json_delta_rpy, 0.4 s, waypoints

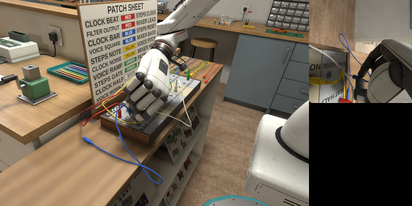R 525 178 84, 48 48 -74, -71 70 0, 0, tips 24 53 155, 26 78 157, 9 64 89, -15 61 80, -31 59 72. Base. Camera 234 579 421, 40 -76 -51, -87 -50 6

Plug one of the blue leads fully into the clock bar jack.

{"arm": {"position": {"x": -11.7, "y": 0.2, "z": -12.0}, "rotation": {"roll": 2.3, "pitch": -2.0, "yaw": -0.1}, "thumb": {"thumb_x": 0.3, "thumb_y": 5.0, "thumb_z": -2.9}, "index": {"index_x": 0.2, "index_y": -5.0, "index_z": -2.8}, "middle": {"middle_x": -0.1, "middle_y": 0.1, "middle_z": 0.8}, "ring": {"ring_x": 0.0, "ring_y": 0.0, "ring_z": 1.0}, "little": {"little_x": 0.6, "little_y": 0.0, "little_z": 0.1}}}
